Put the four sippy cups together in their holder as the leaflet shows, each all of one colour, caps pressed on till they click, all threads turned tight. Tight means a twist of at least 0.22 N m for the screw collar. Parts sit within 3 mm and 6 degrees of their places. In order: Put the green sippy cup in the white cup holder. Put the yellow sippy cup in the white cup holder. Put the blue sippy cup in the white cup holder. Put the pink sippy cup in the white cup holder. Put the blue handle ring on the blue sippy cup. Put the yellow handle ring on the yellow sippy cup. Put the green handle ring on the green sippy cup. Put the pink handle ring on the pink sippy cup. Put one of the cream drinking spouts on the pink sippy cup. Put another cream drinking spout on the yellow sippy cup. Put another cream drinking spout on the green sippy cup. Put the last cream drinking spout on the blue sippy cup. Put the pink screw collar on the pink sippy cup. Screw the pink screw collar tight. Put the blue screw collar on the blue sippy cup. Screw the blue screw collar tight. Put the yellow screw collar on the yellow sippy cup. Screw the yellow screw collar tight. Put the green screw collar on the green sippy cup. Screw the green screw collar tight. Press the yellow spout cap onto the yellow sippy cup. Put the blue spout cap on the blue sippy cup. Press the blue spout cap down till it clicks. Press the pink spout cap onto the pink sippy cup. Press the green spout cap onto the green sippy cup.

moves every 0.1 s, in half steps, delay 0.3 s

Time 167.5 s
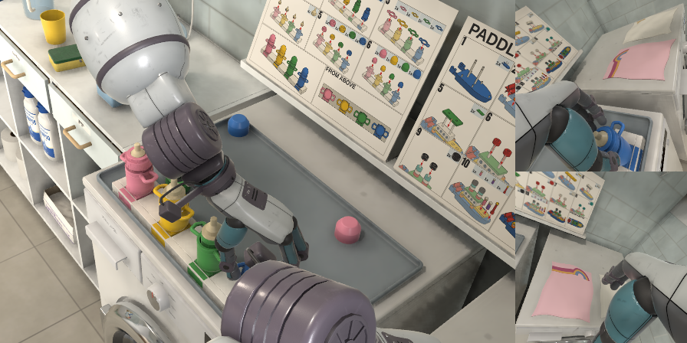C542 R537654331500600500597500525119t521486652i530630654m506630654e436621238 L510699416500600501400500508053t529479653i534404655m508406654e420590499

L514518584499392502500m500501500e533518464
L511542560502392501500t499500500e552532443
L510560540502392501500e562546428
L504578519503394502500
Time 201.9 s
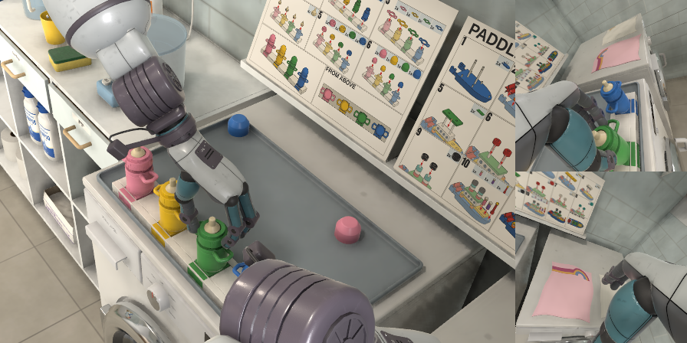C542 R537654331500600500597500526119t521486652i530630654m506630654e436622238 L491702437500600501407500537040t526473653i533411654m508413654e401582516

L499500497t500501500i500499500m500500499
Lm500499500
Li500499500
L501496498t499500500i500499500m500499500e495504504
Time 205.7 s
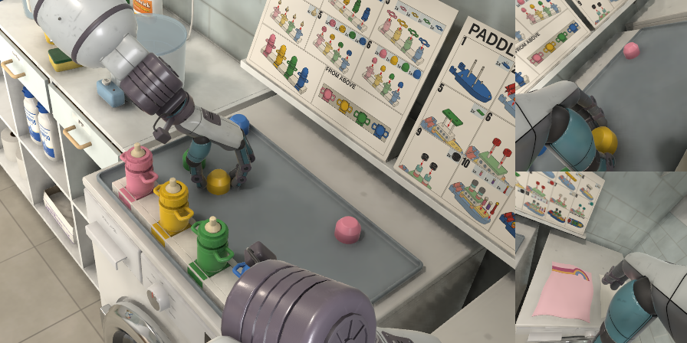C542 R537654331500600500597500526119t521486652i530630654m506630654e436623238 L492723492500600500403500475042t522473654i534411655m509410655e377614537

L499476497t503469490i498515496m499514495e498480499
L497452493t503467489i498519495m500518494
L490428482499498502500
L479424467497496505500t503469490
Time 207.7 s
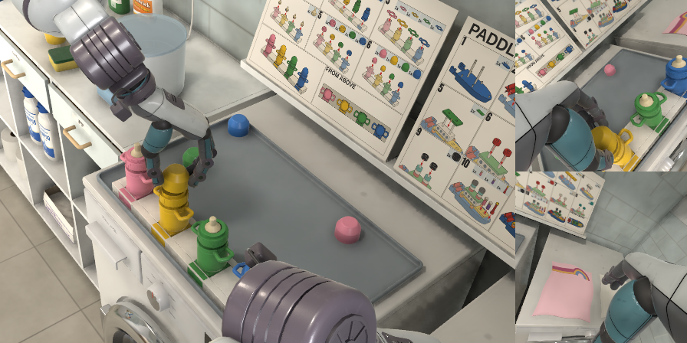C542 R537654331500600500597500526119t521486652i530630654m506630654e437623238 L474693460489599492406487467036t521471653i534414655m508413654e378597534

L500504500
L499508502497500501500
L497510501
L497506498
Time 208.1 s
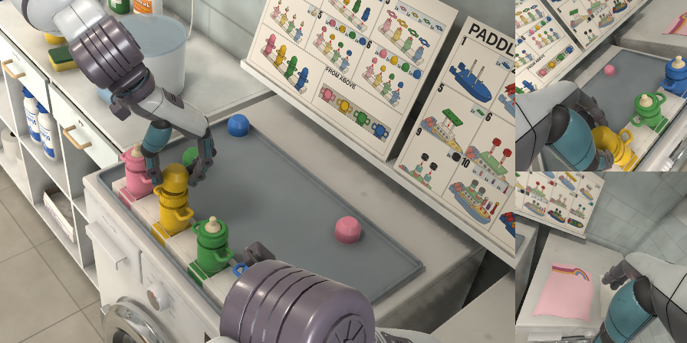C542 R537654331500600500597500526119t521486652i530630654m506630654e436623238 L474693460489599492406487467037t522471653i534414655m508413654e378597534

L496504495
L494504494
L495504497502500497500
L497504498505500492500
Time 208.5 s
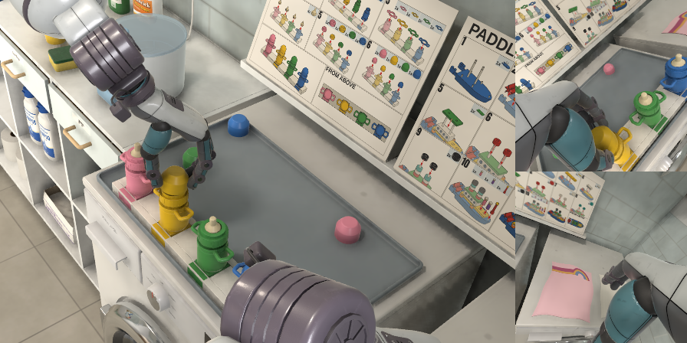C542 R537654331500600500597500526119t521486652i530630654m506630654e436623238 L473695460489599491407487467037t522471653i534413655m508413654e377598535

L497504498510500488500
L497506498513500484500
L498510499512500486500
L500516500
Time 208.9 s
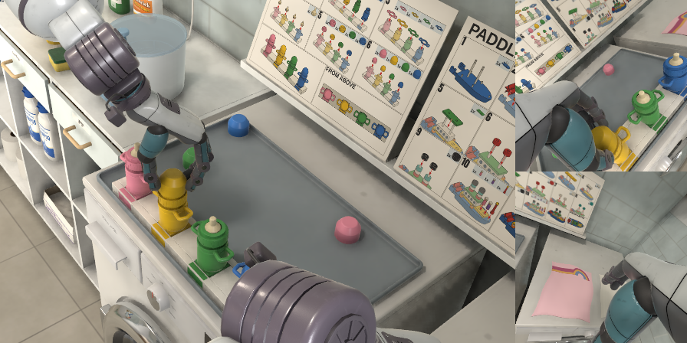C542 R537654331500600500597500526119t521486652i530630654m506630654e436623238 L473695459492599492406490467037t522471653i534413655m508413654e377599535

L500518500
L500522500
L500524500t502473492i498515496m501512496
Lt502471492m500514496
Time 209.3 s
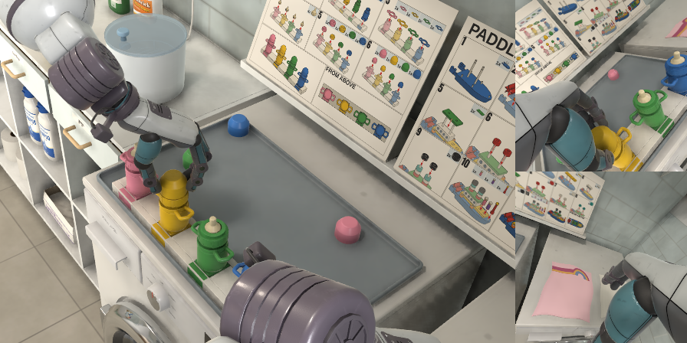C542 R537653330500600500597500526119t521486652i530630654m506630654e436623238 L473696459501600499406500467037t522471653i534413655m508413654e378601535

L499518502t503469491m500515496
L499510502t503466490i498517496m499516495
L500502500t503465489
L500494500e497490501
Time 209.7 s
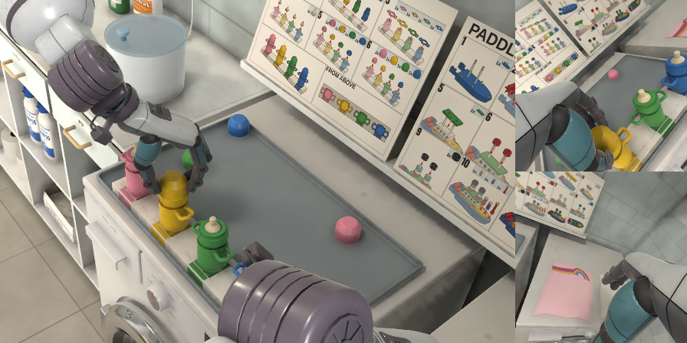C542 R537654330500600500597500526119t521486652i530630654m506630654e436623238 L473697459501600499406501466037t522471653i534414654m509413654e378601535

L500492500t503466489e497490501
Lt503467490e497492501
Lt503469491i498516496m500516495
Lt503470491m500515495
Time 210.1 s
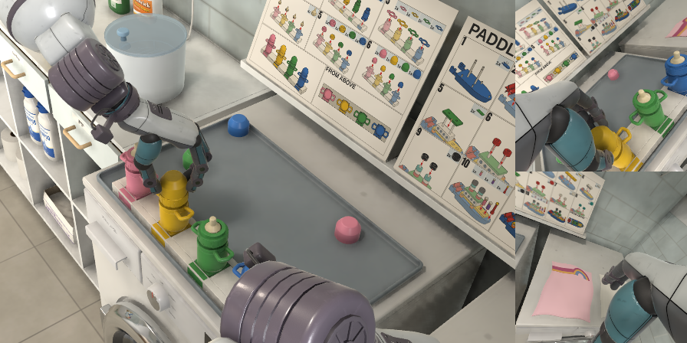C542 R537654331500600500597500526119t521486652i530630654m506630654e436623238 L473696459500600499406500466037t521471653i534414655m508413654e378601535

Lt503471491i498515496m500514495
L500500500t502472492i498514496
Lt502473493m500513496
L500498500i498513497
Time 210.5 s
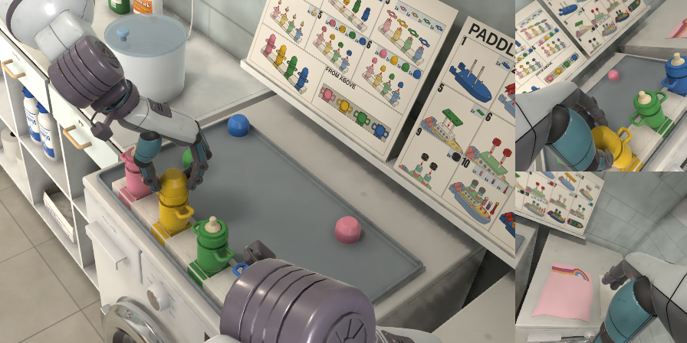C542 R537653330500600500597500525119t521486652i530630654m506630654e436622238 L473696459500600499406500467037t522471653i534414655m508413654e378600535

hold
L500498500
hold
hold
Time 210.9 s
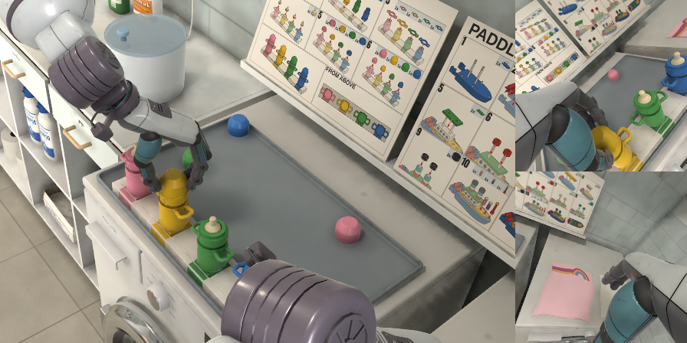C542 R537654331500600500597500526119t521486652i530630654m506630654e436622238 L473696459500600499406500467037t521471653i534414654m508413654e378600535

L500504500t501486497i499507498m500507498
L498508499t500501500i500501500m500501500
Li500499500m500499500
L500502500
Lt500499500i500499500m500499500
L500500500t500501500i500499500m500499500
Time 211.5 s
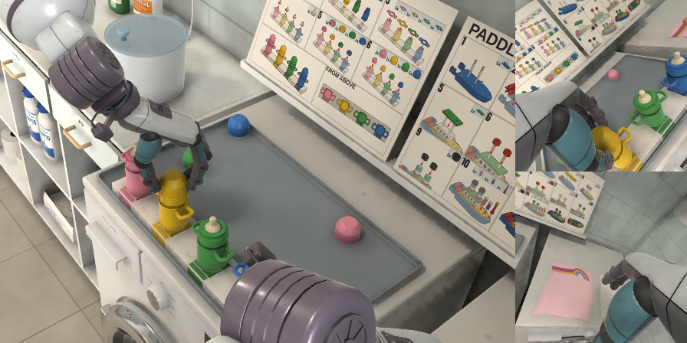C542 R537654331500600500597500526119t521486652i530630654m506630654e436622238 L473696459500600499406500467039t521472653i534413655m508413654e378600535

Lt500504500i500495500m500495500
Lt500509500i499491500m500491500
L500498500t500510500i500490500m501489500
L500494500m501493500
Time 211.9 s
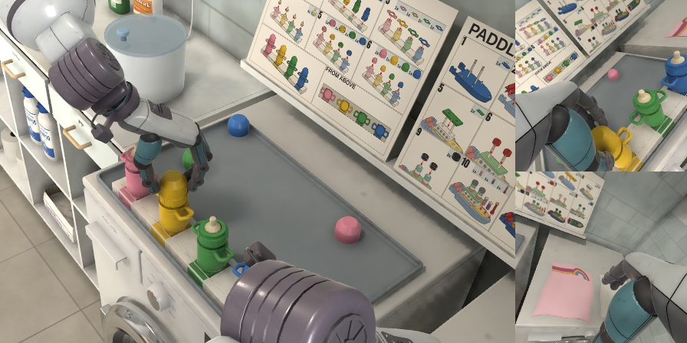C542 R537654331500600500597500526119t521486652i530630654m506630654e436622238 L473696459500600499406500467043t522474653i534411655m508411655e378600535

L500470500t500503500i500497500m500498500
L501448506500498500500
L511444534500492500500e478474505
L522466565500484500500e472480510
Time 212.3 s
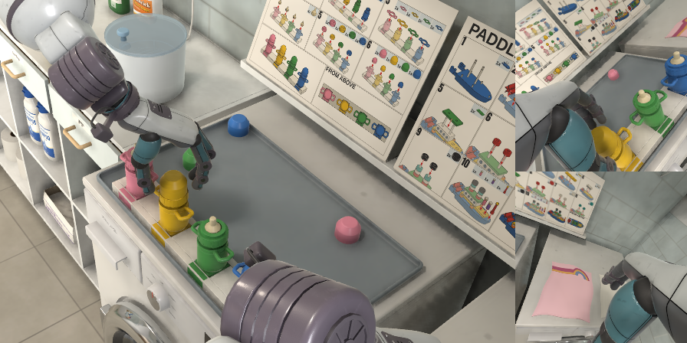C542 R537654331500600500597500526119t521486652i530630654m506630654e436622238 L473696459500600499406500467062t521483653i534401655m509400655e378600535

L532498590500478500500
L538524602500474500500
L538544606500472500500
L538544606500472500500e501520503
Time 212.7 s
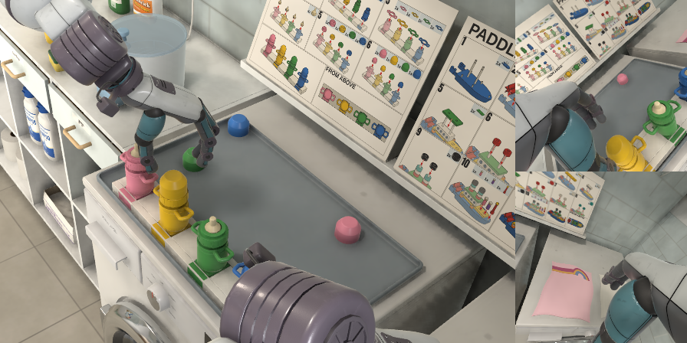C542 R537654330500600500597500526119t521486652i530630654m506630654e436623238 L475687465500600499408500462063t521484653i534400655m509400655e374596536

L538542606502474501500
L539540605503474499500
L537540603503472499500
L539542605501472498500e518518495
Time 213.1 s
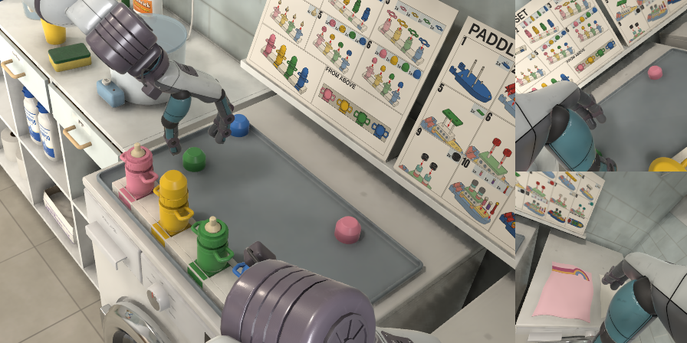C542 R537654331500600500597500526119t521486652i530630654m506630654e436622238 L482693486500600499417499445063t521484654i534400655m509400655e371600538

L538544606501474498500e522518493
L538544606503474499500e528520490
L539542605503472499500e532522488
L538542599501474498500
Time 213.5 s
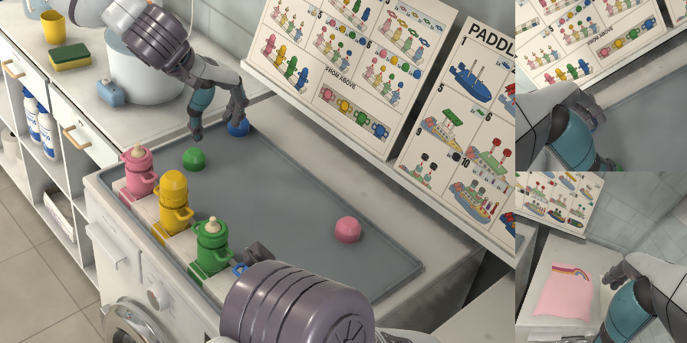C542 R537654330500600500597500525119t521486652i530630654m506630654e436623238 L490701508500600499429499430063t521484654i534400655m509400655e374604537

L532532583502478497500
L522526565503484499500
L513514535503490499500
hold
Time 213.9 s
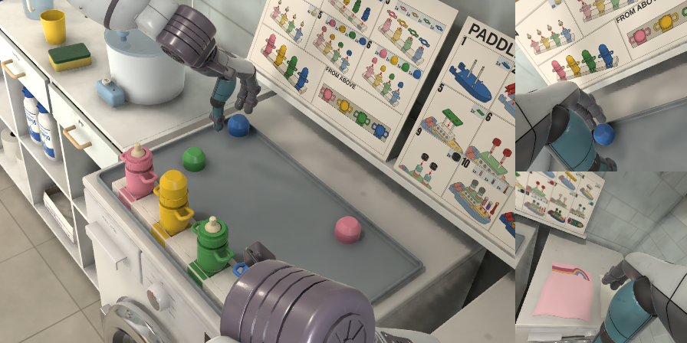C542 R537654331500600500597500525119t521486652i530630654m506630654e436622238 L499711531500600499444499417063t521484654i534400655m509400655e381609534

hold
hold
hold
hold
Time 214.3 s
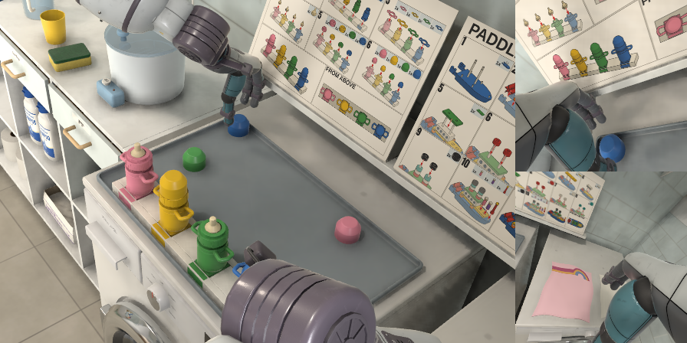C542 R537654331500600500597500526119t521486652i530630654m506630654e436622238 L501714538500600500450500414063t521484654i534400655m509400655e383611533

L500502500
L500502500
L500502500
hold
hold
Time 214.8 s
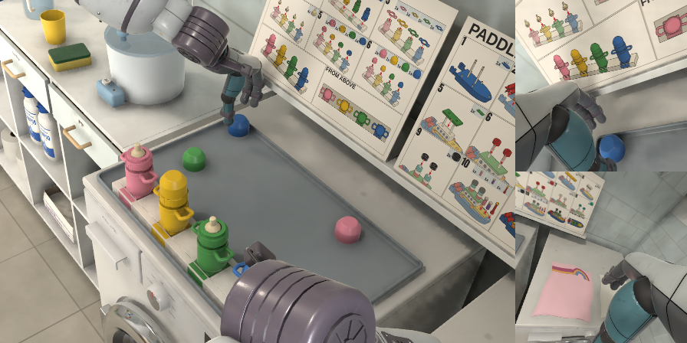C542 R537654331500600500597500526119t521486652i530630654m506630654e436622238 L501714538500600501450500414063t521484654i534400655m509400655e383611533

L500524500t500495500i500504500m500504500
L500544500t500492500i500507500m500507500
L498544499t500489500i500510500m501510500
L503522499t500489500i500511500m501511500
L501508498t500494500i500503500m500503500
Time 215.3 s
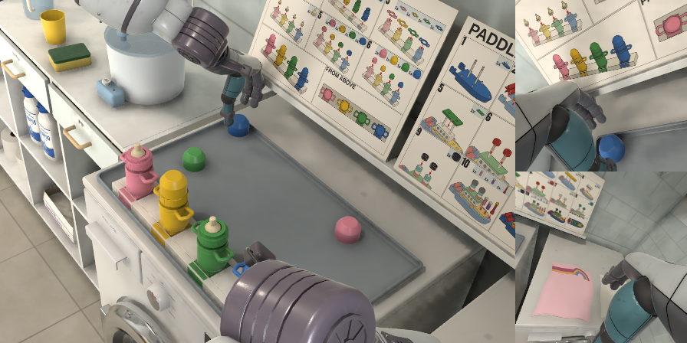C542 R537653331500600500597500526119t521486652i530630654m506630654e436622238 L501715538500600501450501414062t521483654i534401655m509401655e384611533

L498504499t500493498i500505499m500504498
Lt502481495i499509498m499509497
L499498497t503470491i498516496m499516495
L502484482500504500500t503469491i498516496m499516495
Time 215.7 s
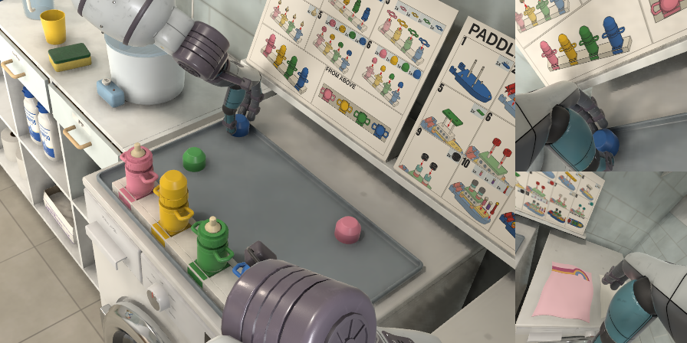C542 R537654331500600500597500526119t521486652i530630654m506630654e436622238 L501721538500600501450500414040t521473654i534412655m509412655e385614533

L505468460499508502500t502471491i498517496m500516495e498476499
L505462427499514502500t501482496i499510498e505472496
L508460400499518502500t500487497i499507499m500513496e513472492
L508464386498522503500t501489497i499506499m500512496
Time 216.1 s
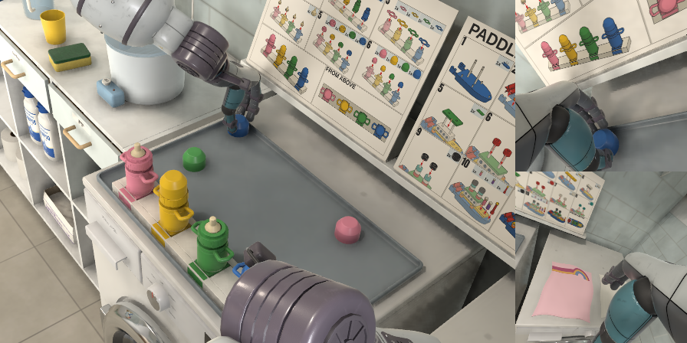C542 R537654331500600500597500526119t521486652i530630654m506630654e436622238 L501719536500600500448500415026t522463651i533418653m508414654e385612533

L511464385495522504500t501489497i499504499m500509497
L510466387495522504500t500491498i500503499m500507497
L510468387496520502500t500492498i500502499e527478482
L510464387496520502500t500496499i500501500m500505498e531474478
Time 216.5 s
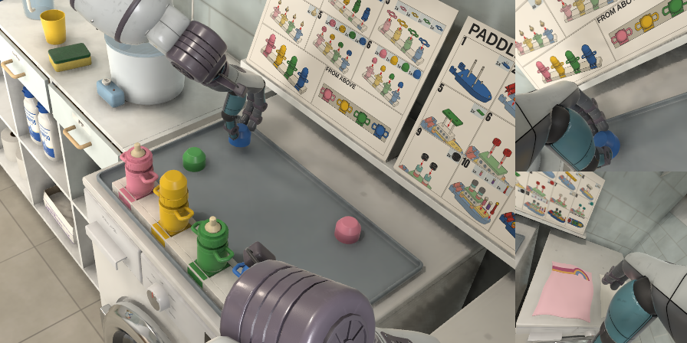C542 R537654330500600500597500525119t521486652i530630654m506630654e436623238 L502712518499600500439499421026t522464652i533420654m509415654e386608531

L510464387496520502500t500498499i500499500e533476476
L508466386497522505500t500499499e534480474
L511464385495522504500t500498500e535482473
L510466387495522504500t500495499i499501500e537480469
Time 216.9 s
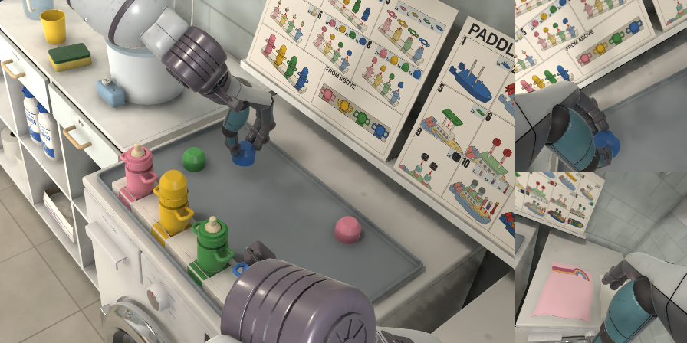C542 R537654331500600500597500526119t521486652i530630654m506630654e436622238 L504705495497600498428496431028t521465652i534419654m509415654e391604528

L508468386496522502500t501490498i499504499m500506498e538480468
L510466387496520502500t501489498m500507498e540480464
L508468386496520502500e541484463
L510464387494520501500t500491499m499508498e541482460
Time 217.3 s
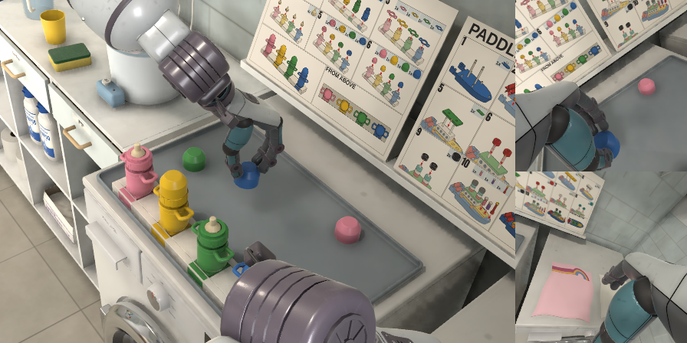C542 R537654331500600500597500526119t521486652i530630654m506630654e436622238 L506698472494600496418493442030t521467652i534419654m509416654e399600522

L510464387494522501500t500492499e539482459
L507466387494522501500e541486455
L508468386494520501500t500495499i500501500m500506498e544488452
Re498496499 L509482388496520502500t500496499m500505498e544494452
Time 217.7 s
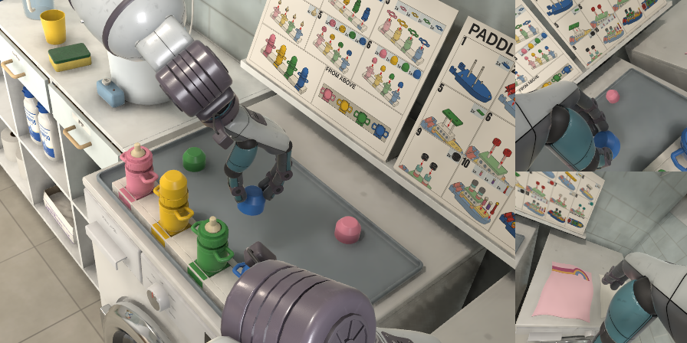C542 R537654331500600500597500526119t521486652i530630654m506630654e437623238 L508691449493600495411491455028t522466653i533419654m509415655e407596515

L510496397494520501500t499497499i500499500m500504498e542498451
L506522430496514502500t499498499e533514464
L501546465497506501500i500499501e521528483
L501536491t500495499i500500501
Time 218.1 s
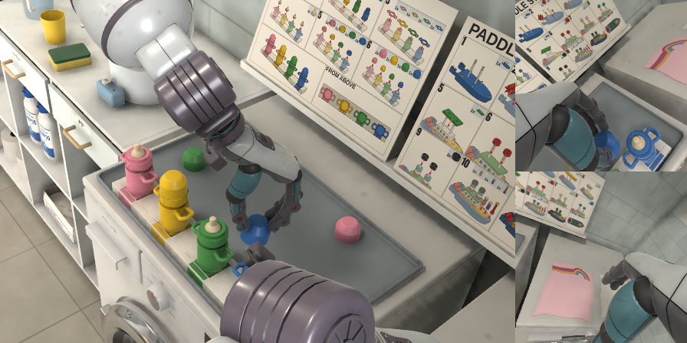C542 R537654331500600500597500526119t521486652i530630654m506630654e436622238 L509686426490599493406489469028t521467653i533420654m509416655e416593505

Lt500492499i500503500m500506499
Lt501490498m500506499
L499506502
Lt501492498i500501499m500505498
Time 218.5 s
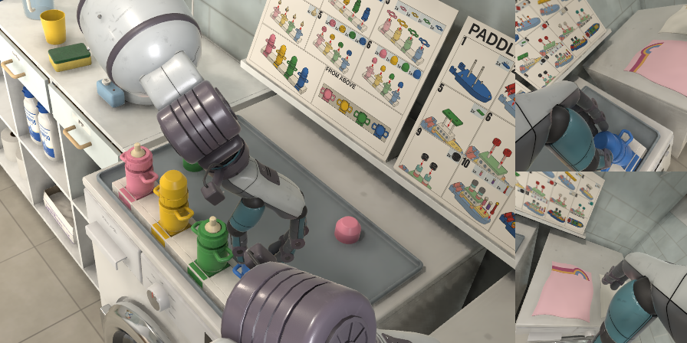C542 R537654330500600500597500526119t521486652i530630654m506630654e436622238 L510691415489599492404488475030t521468653i533419654m509416654e421596500

Lt500496499i500501500m500503499
Lt500499500i500500501m500501500
Lt499500500i500499500m500499500
L499504502t500501500
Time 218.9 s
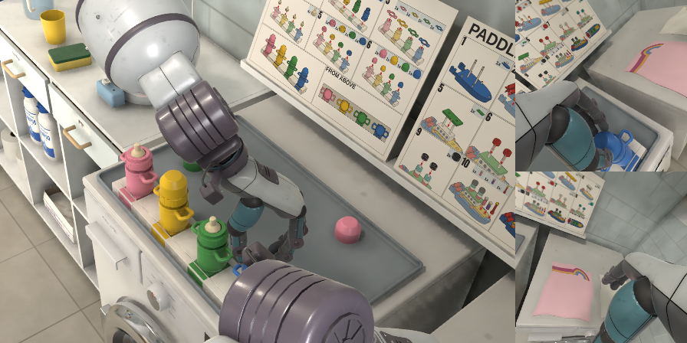C542 R537654330500600500597500526119t521486652i530630654m506630654e436622238 L510691415490599492404488475029t521468653i534420654m509416654e421597500

Li500498500m500498501
Lt500501500m500498501
Lt500503500i500495500m500495500
Lt500507500i500489500m500491500
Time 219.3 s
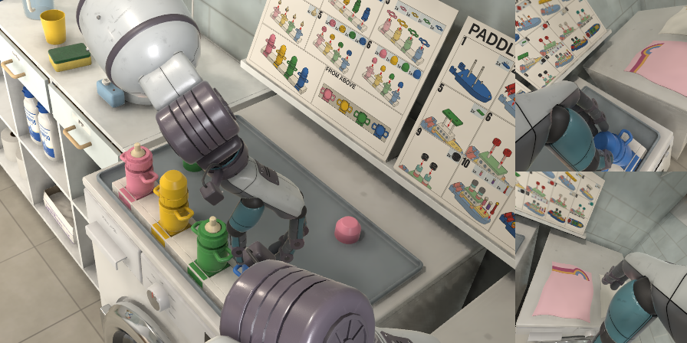C542 R537654331500600500597500526119t521486652i530630654m506630654e436622238 L510691415490599492404488475032t521470653i534419654m509416654e421597500

Lt501509500i500488500m500491500
Lt501505500m500495500
Li500497500
hold
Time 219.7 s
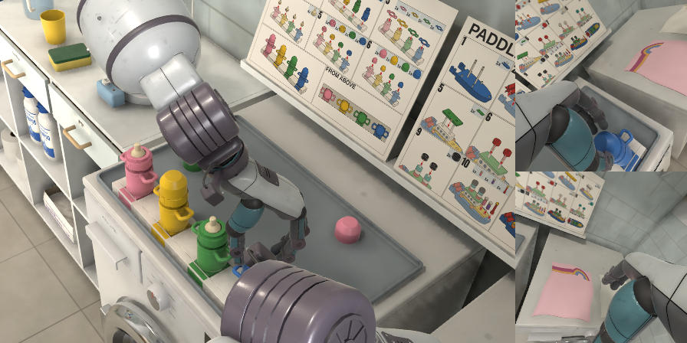C542 R537654331500600500597500526119t521486652i530630654m506630654e436622238 L510691416490599492404488475041t521474653i534414654m509410655e421597500

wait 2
L500502500
L500504500
L497508501501500498500
L497512501502500497500
L494518501503500495500
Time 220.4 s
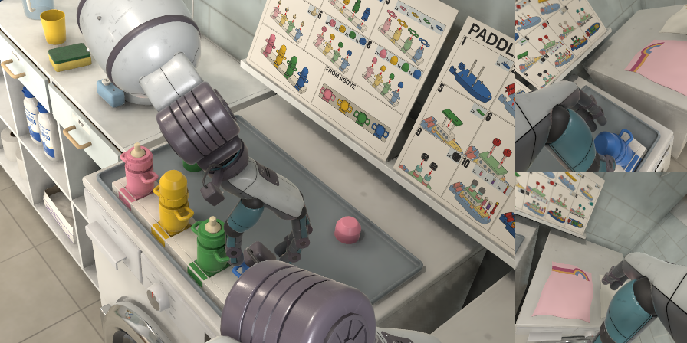C542 R537654331500600500597500526119t521486652i530630654m506630654e436622238 L510691416490599492404488475052t522479653i534406654m509405655e421597500

L494520501502500494500
L496518499502500494500
hold
hold
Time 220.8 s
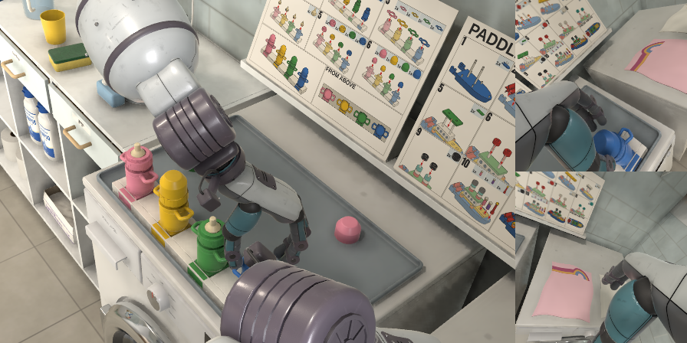C542 R537654331500600500597500526119t521486652i530630654m506630654e436622238 L510694416492599493404490475052t522479653i534406654m509405655e421598500

hold
L496502499498500489500t500498500i500501500m500501500
L492502502493500481500t500495500i500504500m500505500
L491504503493500481500t500492500i500507500m500508500
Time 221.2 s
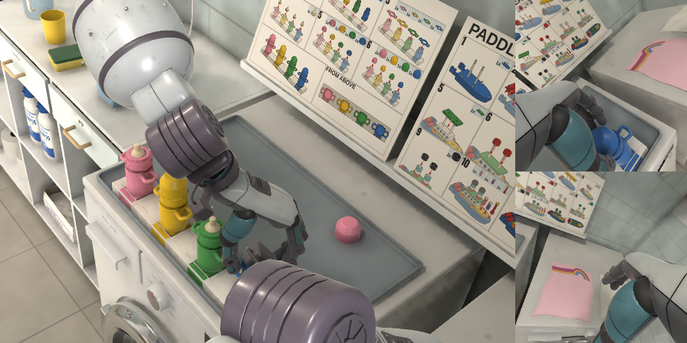C542 R537654331500600500597500526119t521486652i530630654m506630654e436622238 L509696416494600494403493475052t522479653i534406654m509405655e421599500

L496500502494500487500t500490500i500510500
L498500499497500493500t500496500i500504500m500505500
L499500497499500497500t500495499m500503499
Lt502482496i499508498m500508497
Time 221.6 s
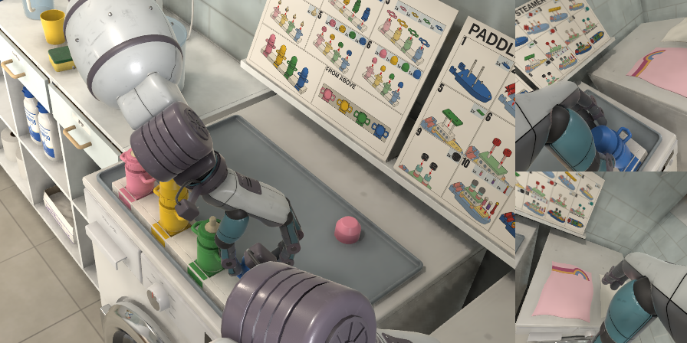C542 R537654331500600500597500526119t521486652i530630654m506630654e436622238 L508696416504600491403501475044t522474653i534409654m509410655e418602504

L500500500t503469491i498514497m500514495
L501494503t503466489i498516495m499516494
L501486503t503465489i498518495m499517494
L504486501501500510500i498519495m499518494
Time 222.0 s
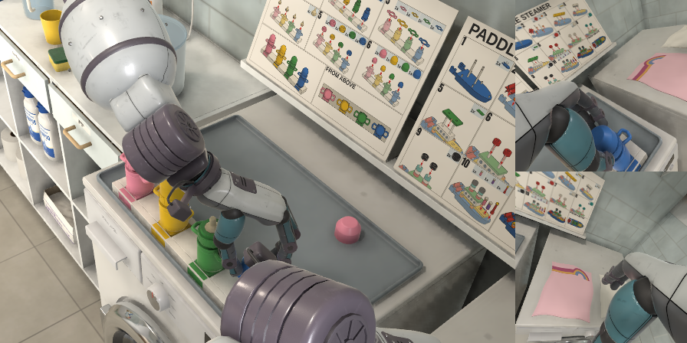C542 R537654330500600500597500525119t521486652i530630654m506630654e436622238 L508696416507599490403504475039t521472653i534412655m509413654e418603505

L510490499503500521500
L514492497502500526500m500517494
L512494496503502524500t504467490i497518496e520476470
hold
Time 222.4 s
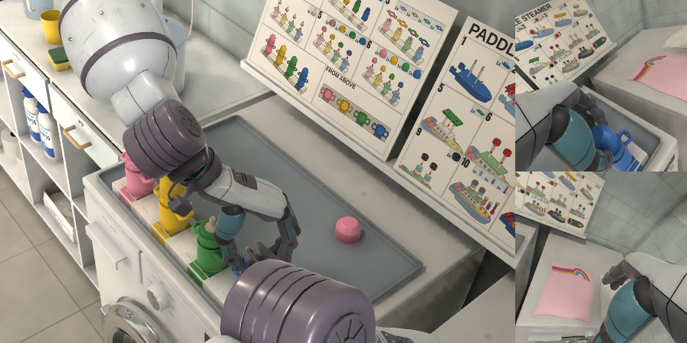C542 R537653331500600500597500526119t521486652i530630654m506630654e436622238 L508694416505599490403502475037t521471653i534412654m508413654e417601505

L503496499501500506500t504468491i498517496m500516495
Lt504469491i498516496m500515495
Lt503470491
L500502500t503471492i498515496m499514495
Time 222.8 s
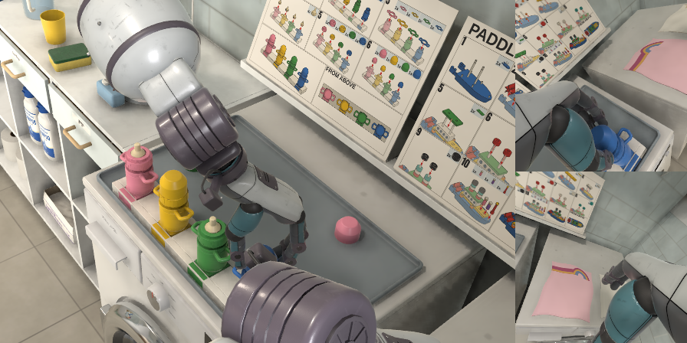C542 R537654330500600500597500525119t521486652i530630654m506630654e436622238 L510693416490599492404488476037t521471653i534412655m509414654e421597500

L502508501499500504500t503472492
L501512503498500506500
L497510501498500506500
L495504497
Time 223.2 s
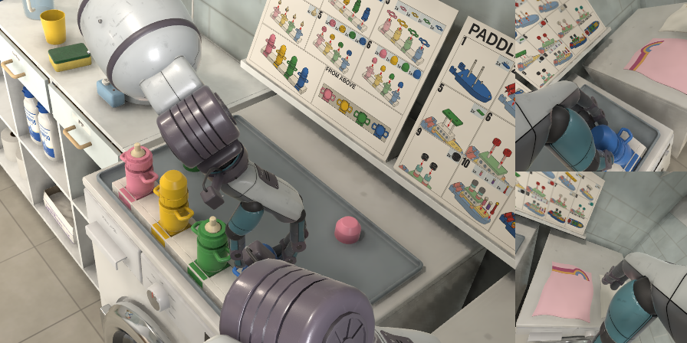C542 R537653331500600500597500526119t521486652i530630654m506630654e436622238 L510693416489599492404488475038t521471653i534412655m509414654e421597499

L495502497t503471492
L495504497501500498500
L495506497503500495500
L496504495508500491500
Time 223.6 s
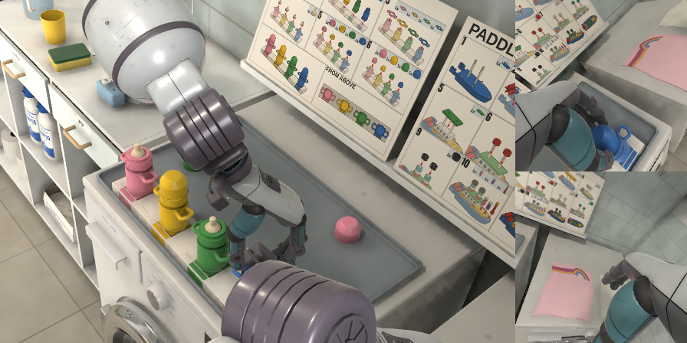C542 R537654331500600500597500526119t521486652i530630654m506630654e436622238 L510695416486599491404484475037t521471653i534412655m508414654e422598499

L499504497512500486500
L499504497513500484500
L498512499509500489500
L500516500
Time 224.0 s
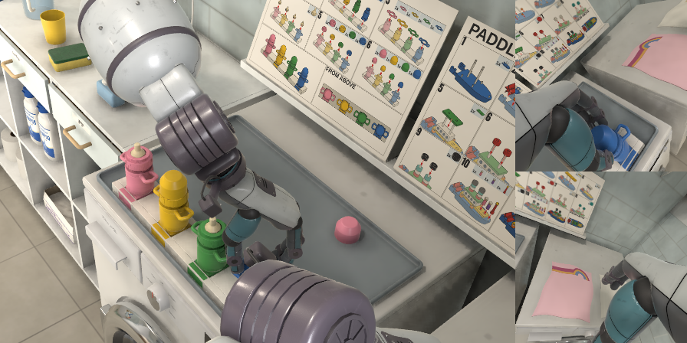C542 R537654331500600500597500526119t521486652i530630654m506630654e436622238 L509696415489599494404488475037t521471653i534412655m508414654e422598498

L499520502
L499522502
Lt504469491i498516496m500514496
Lt503468490m500515495
